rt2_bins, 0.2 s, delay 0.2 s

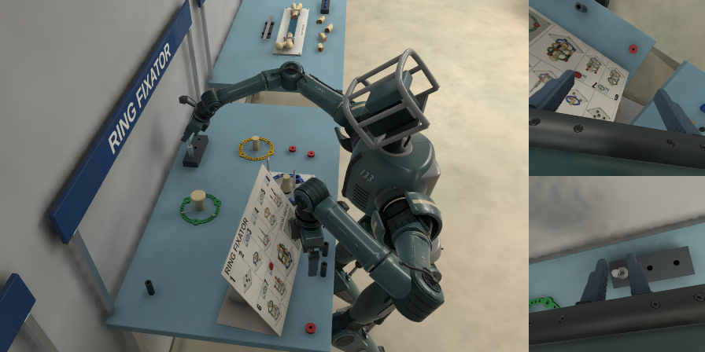R 660 -443 136, 55 -17 -82, -29 -96 0, 26. L 334 279 296, 0 0 -100, 0 100 0, 110. Base. Camera 503 971 1245, -7 -72 -69, -99 13 -3

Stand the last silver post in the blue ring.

0 128 127 127 128 128 128 255 128 128 128 128 128 128 0 128 128 128
